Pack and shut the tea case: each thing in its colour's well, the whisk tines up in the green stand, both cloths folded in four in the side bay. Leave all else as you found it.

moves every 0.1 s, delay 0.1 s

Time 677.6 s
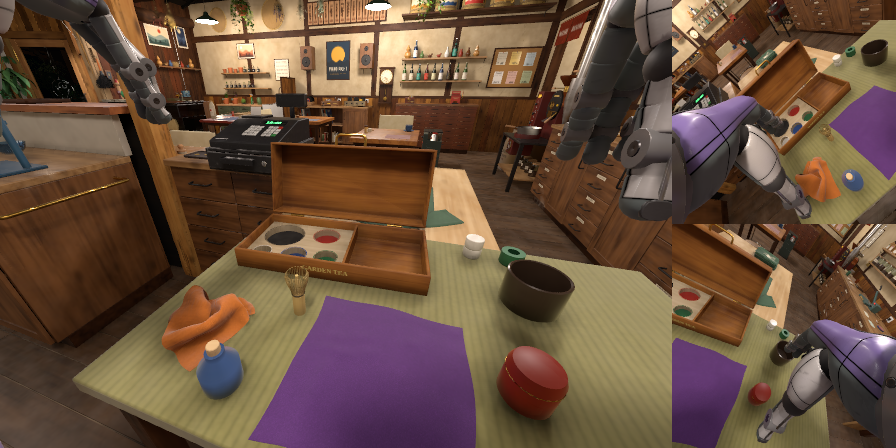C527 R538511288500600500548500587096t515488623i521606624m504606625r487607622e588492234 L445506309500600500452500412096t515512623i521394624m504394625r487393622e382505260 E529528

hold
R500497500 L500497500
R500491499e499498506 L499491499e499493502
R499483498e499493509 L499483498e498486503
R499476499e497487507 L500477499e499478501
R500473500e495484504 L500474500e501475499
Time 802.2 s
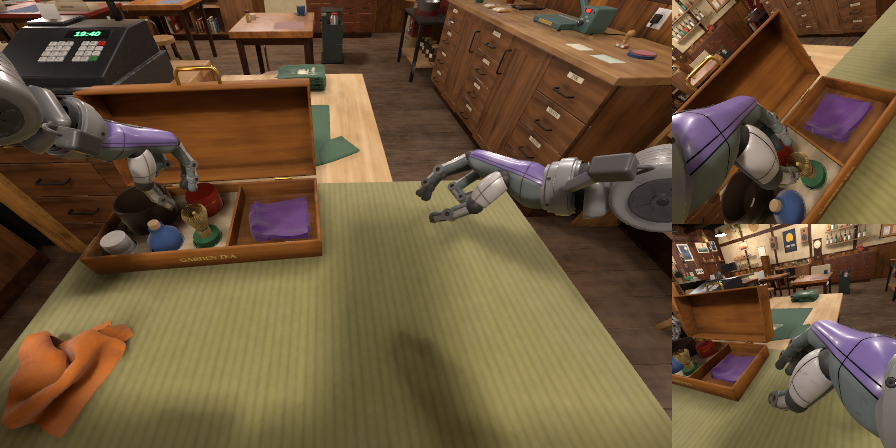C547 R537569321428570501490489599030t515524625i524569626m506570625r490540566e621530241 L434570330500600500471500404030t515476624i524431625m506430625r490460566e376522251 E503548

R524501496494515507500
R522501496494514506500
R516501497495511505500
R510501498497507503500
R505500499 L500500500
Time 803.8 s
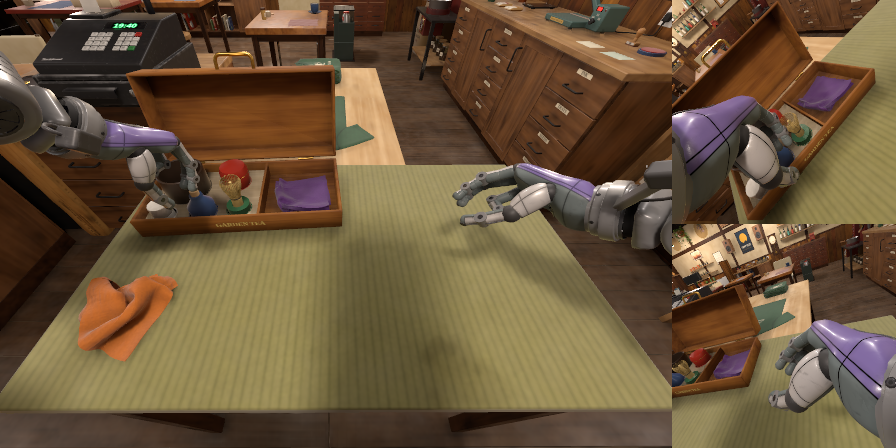C547 R548569319422562513516500599030t515524625i524569626m506570625r490540566e625531230 L434570330500600500471500404030t515476624i524431625m506430625r490460566e377522254 E503548

R500500500 B439516513
B443515512
B449513511
B457511509
B468508506
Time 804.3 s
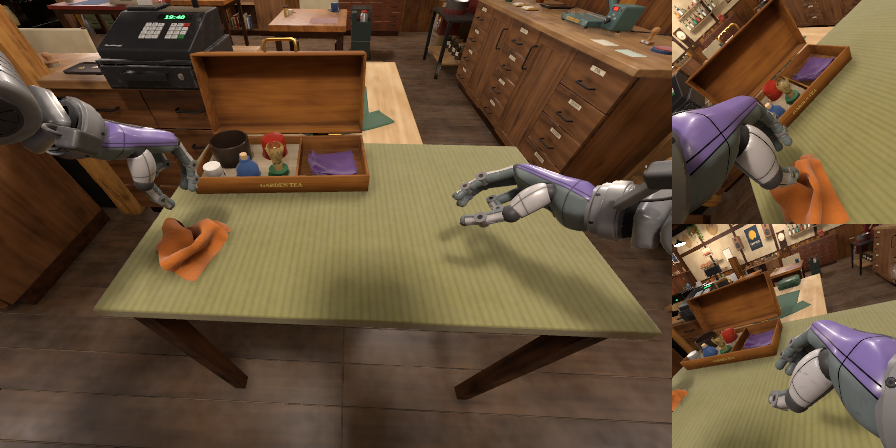C547 R548569319422562513516499599030t515524625i524569626m506570625r490540566e624531230 L434570330500600500471500404030t515476624i524431625m506430625r490460566e377522254 E503548

B480505504
hold
hold
L501503502i500499500 B500500500
L500511500500501500500t500499500
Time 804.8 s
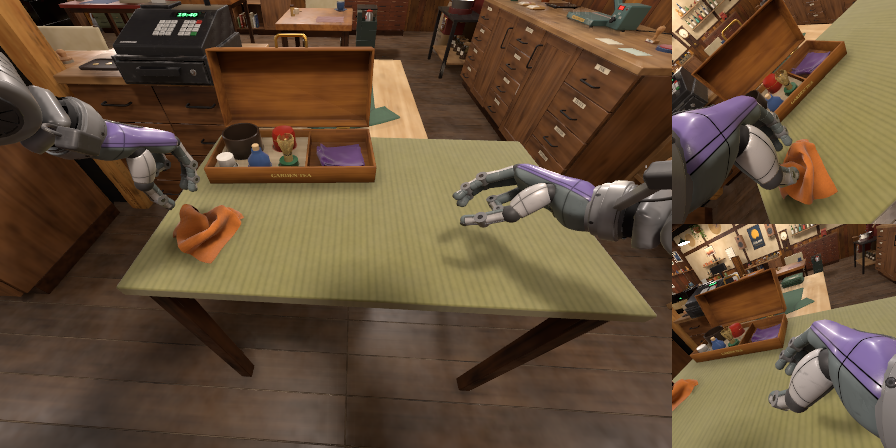C547 R548570319422562513516500599030t515524625i524569626m506570625r490540566e623531227 L434571330500600500471500404030t515476624i524431625m506430625r490460566e376522250 E503548

L500521498501502500500t500495499i500502500m500502500r500499499
L500533499501503500500t500498500i500501500m500501500r500500501
L501541500500504500500t500498500r500500501
L500543499500504500500t500494499i500502500m500503500r500500499
L500542499501504500500t500500501i500499500m500500501r500499500
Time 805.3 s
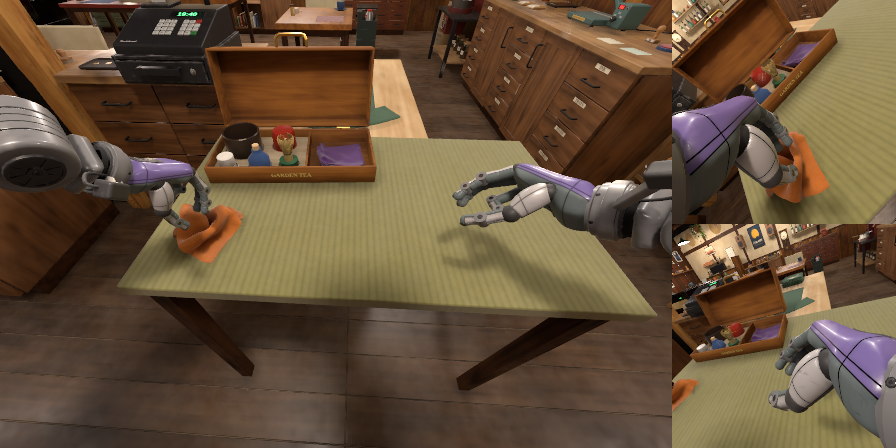C547 R548570319422562513516500599030t515524625i524569626m506570625r490540566e623531227 L434586329500600500466500406026t515473624i524432625m506431625r490460566e376525251 E503548

L501537499t500495499i500503500m500502500r500500499
L501532500500502500500t500503500i500501500m500501500r500500501e503503509
L500527500t500502500m500501500
L500524500
L500519499
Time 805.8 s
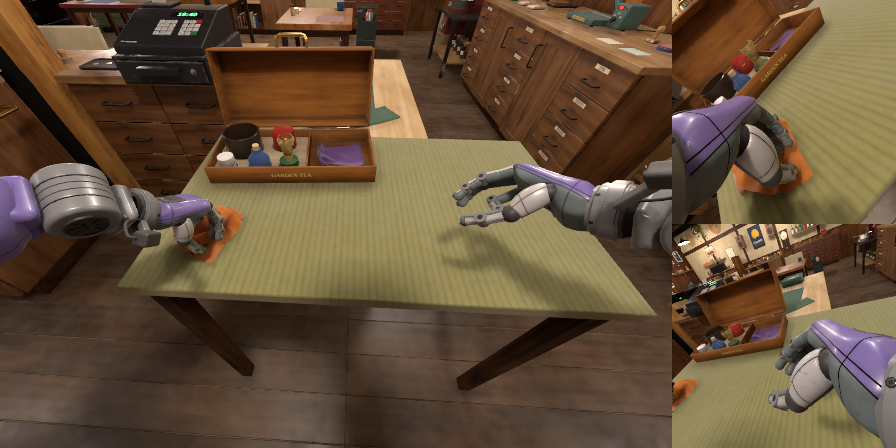C547 R548570319422562513516500599030t515524625i524569626m506570625r490540566e623531227 L434604329500600501463500407024t515472624i524434625m506434625r490460566e377528255 E503548

L500512500
L500505500
hold
Lm500498500
Lm500498501
Lt500498501i500502501m500502501
Lt500496500i500504500m500504500
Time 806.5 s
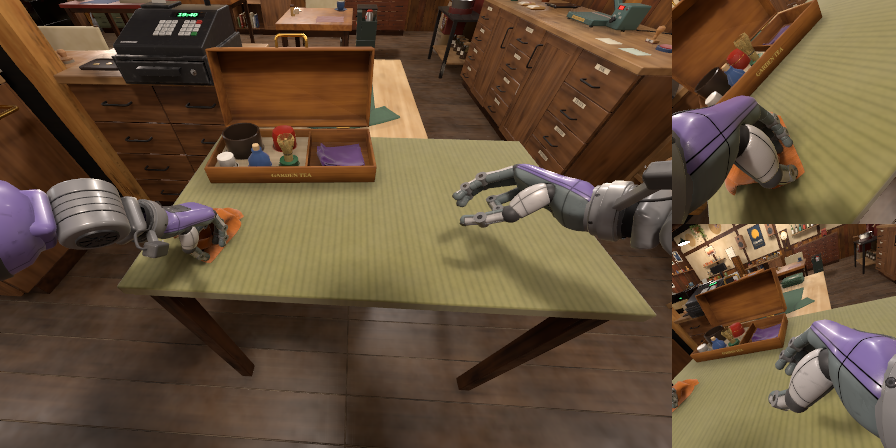C547 R548570319422562513516500599030t515524625i524569626m506570625r490540566e623531227 L434608329500600501463501407024t515473624i524434625m506434625r490460566e377530257 E503548

Lt500495500i500505500m500505500
Lt500494500i500506500m500505500
Li500505500m500504500
Lt501494500i500505500m500505500
Lt501493499i500506500m500505500
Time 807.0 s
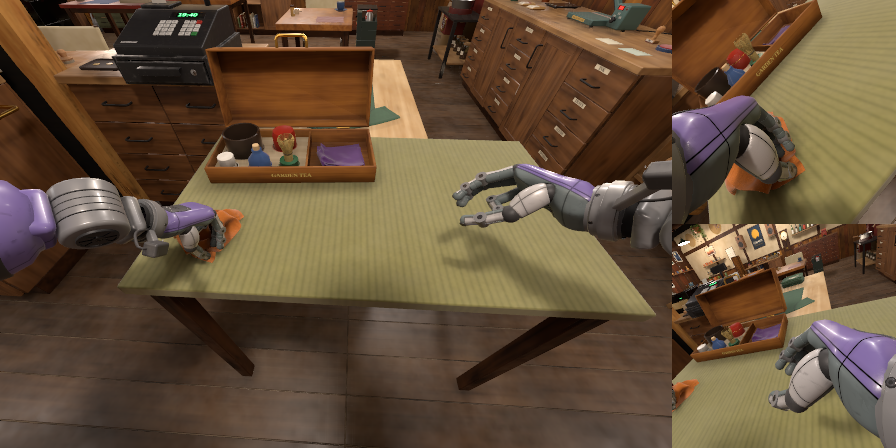C547 R548570319422562513516500599030t515524625i524569626m506570625r490540566e623531228 L434607329500600501463501407014t514470625i524441626m506441625r490460566e377530257 E503548

Lt501492499i500505500m500505500
Lt501492499i500506500m500505500
Li500506499m500505500
Lt500495500i500506499m500505500
L499503499500500500500t500495500i500505499m500505500
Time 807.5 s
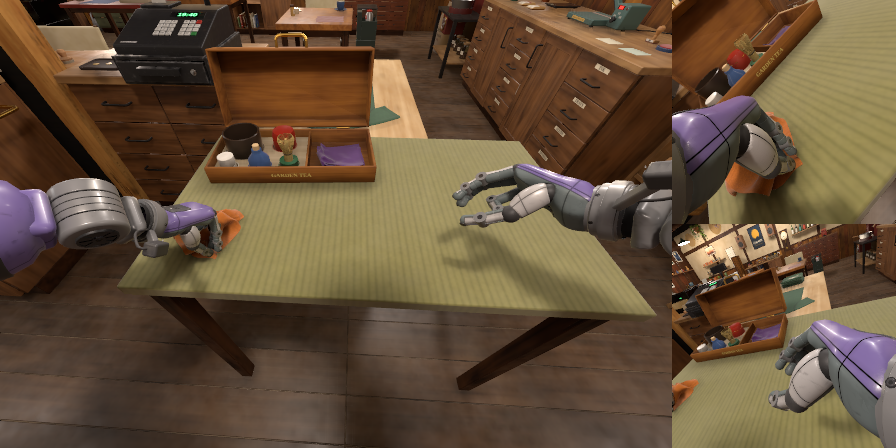C547 R548570319422562513516500599030t515524625i524569626m506570625r490540566e623531227 L434607330500600501463501407000t515463625i524449626m507448625r490460566e377530257 E503548

Lt500497499i499502499m500502499
L499504499t501489497i498505498m499505498r500500499
Lt501484494i497508497m499508496r500500497
Lt502482494i497509497m499509496
Lr500500497
Lr500500497
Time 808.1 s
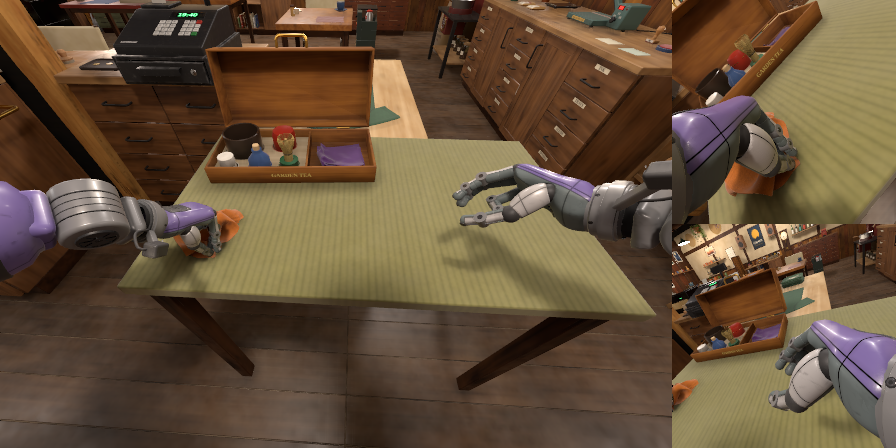C547 R548570319422562513516500599030t515524625i524569626m506570625r490540566e623531227 L434607330500600502463502407000t515462625i524451625m507450625r490460564e377530257 E503548

L499503499
L499497499499500500500r500500497
L499491500498500500500
L500491501r500499497
Lr500499497
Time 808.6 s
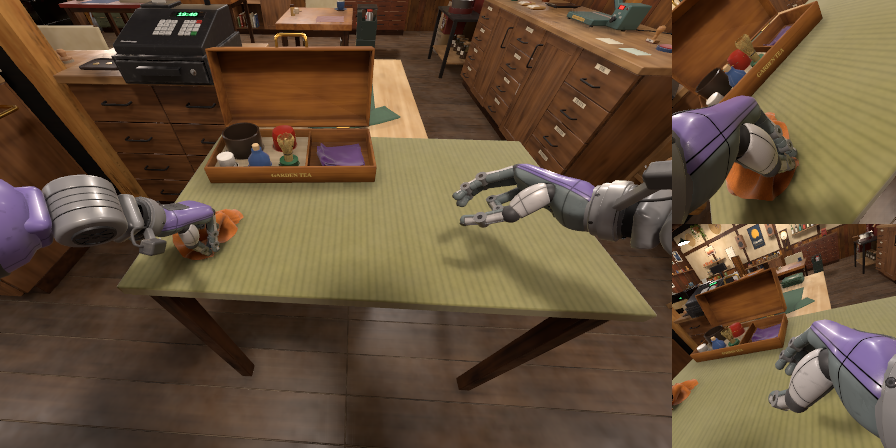C547 R548570319422562513516500599030t515524625i524569626m506570625r490540566e623531227 L434606329500600500463500407000t515462625i524452625m507451626r490459559e377529256 E503548

hold
Lr500499498
L500499500
L501495500500499501500r500498499
L503490500500497501500r500499500
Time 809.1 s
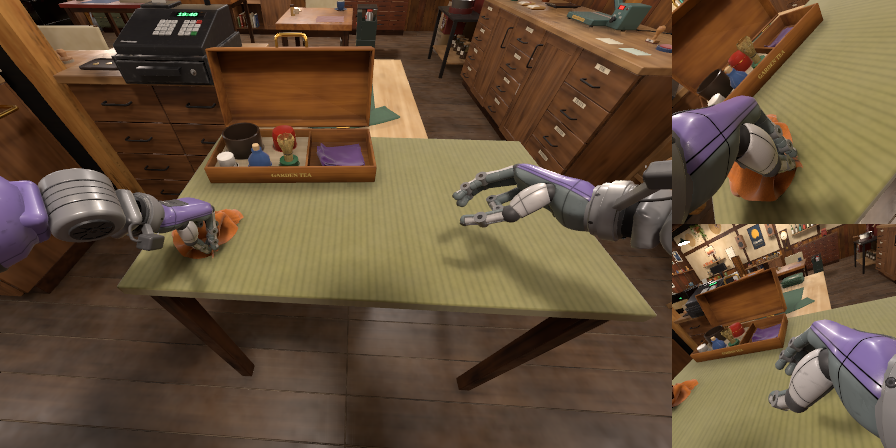C547 R548570319422562513516500599030t515524625i524569626m506570625r490540566e623531227 L434605329500600500463500407000t515462625i524452625m507451626r490458556e377529256 E503548

L505484500500496500500
L507479500500495500500
L508473500500493500500
Re501500500 L510467500500492500500e502488503
L512462500500491500500
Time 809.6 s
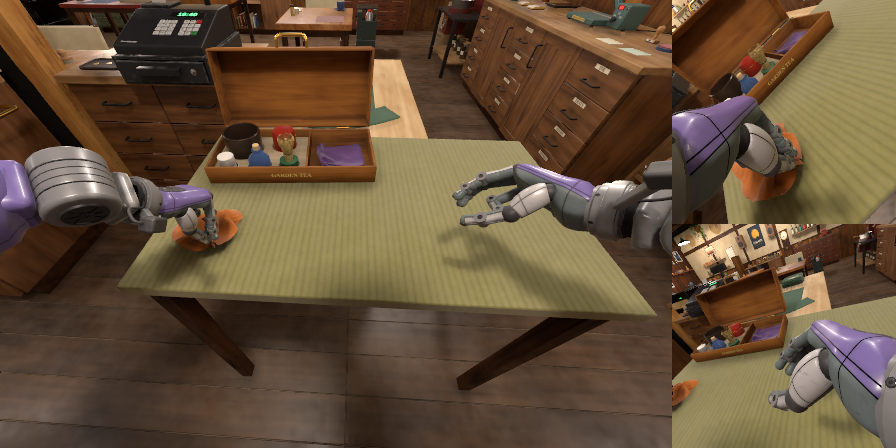C547 R548570319422562513516500599030t515524625i524569626m506570625r490540566e623531227 L437595329500600500471500404000t515462625i524452625m507451626r490457556e377527256 E503548

L515457501500489500500
L518454501500488500500
L519451500500487500500
L521451500499487500500e516470519
L524451501500486500500e520468522
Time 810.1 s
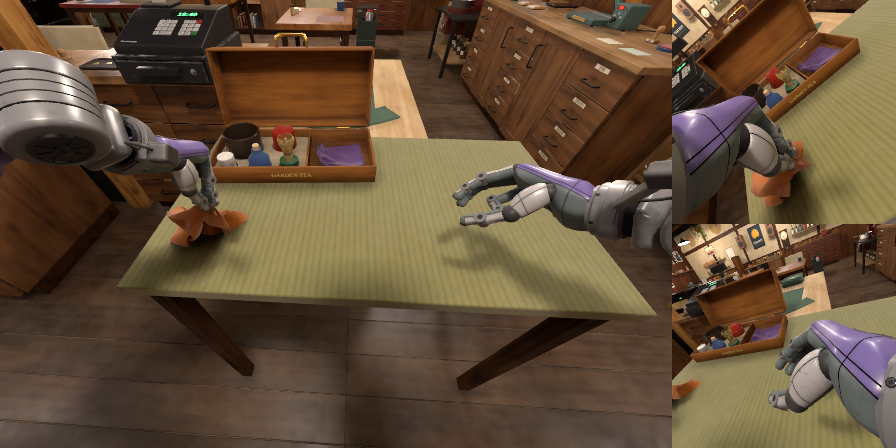C547 R548570319422562513516500599030t515524625i524569626m506570625r490540566e623531227 L444575330500600500488500401000t515462625i524452625m507451626r490457556e381518261 E503548

L526452501500486501500e524474526
L528455501500486501500e527477527
L532458501500486500500e533477529
L535460501500486500500e537476528
L537463500499487500500e542473525
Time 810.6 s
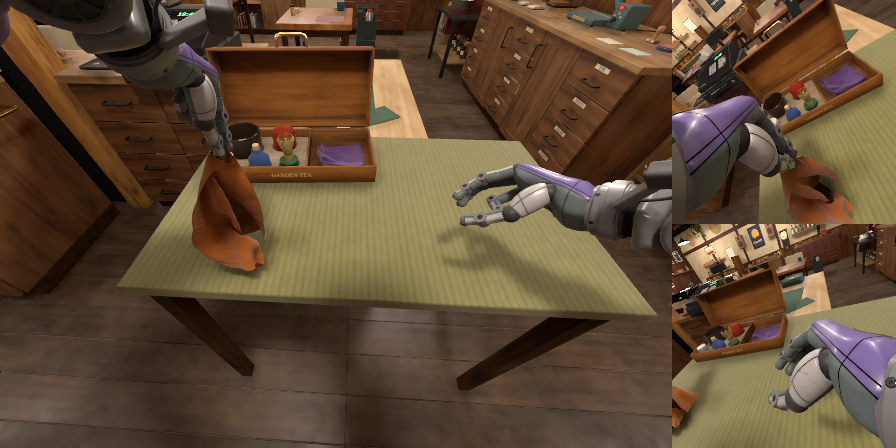C547 R548570319422562513516500599030t515524625i524569626m506570625r490540566e624531227 L460547330500600500517501401000t515462625i524452625m507451626r490457556e394504275 E503548

L540466501500487500500e546471521
L543467501500486500500e551471518
L544471501500486501500e554473514
L541475501500488500500
L538479501500490500500e546480504
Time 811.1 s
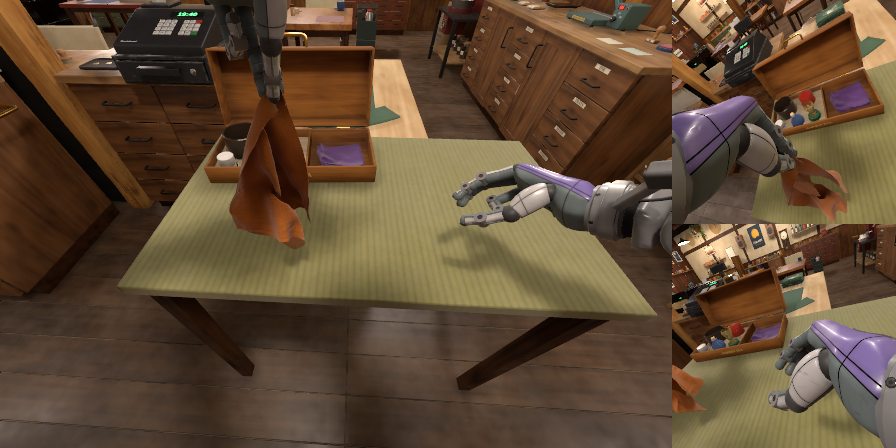C547 R548570319422562513516500599030t515524625i524569626m506570625r490540566e623531227 L481529330499600499542500409000t515462625i524452625m507451625r490457556e420489285 E503548

L532483501500491500500e541483500
L529485500501492500500e537487499
L523489500501494500500
L518491501501496500500
L512495501500497500500
